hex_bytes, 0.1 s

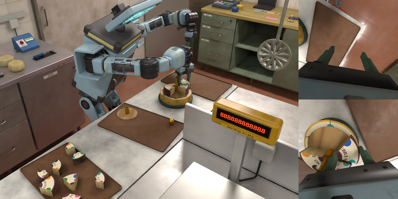R 211 897 1594, 0 100 0, 82 0 57, 64. L 277 791 1911, 0 100 0, 41 0 91, 81. Base. Camera 1003, 0 54 84, 100 1 0

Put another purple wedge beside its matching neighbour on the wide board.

8057FF801800800800494800800800800800800427800800800
